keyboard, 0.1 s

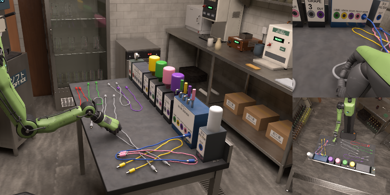R -145 829 1322, 7 90 43, 98 1 -19, 0, tips 18 37 107, 19 53 109, 7 44 66, -10 42 58. Base. Camera 845, 2 42 91, 100 -4 0

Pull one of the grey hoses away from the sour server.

> r5
